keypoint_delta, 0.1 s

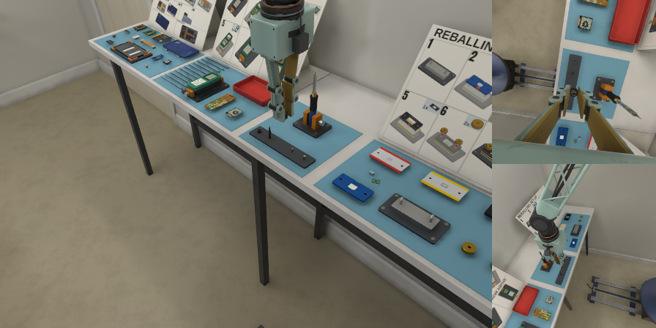R 60 525 795, 1 100 1, 72 -2 69, 20. Base. Camera 640, -4 66 75, 100 6 0

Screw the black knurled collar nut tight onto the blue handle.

R519455514515501517486501490 B500500500
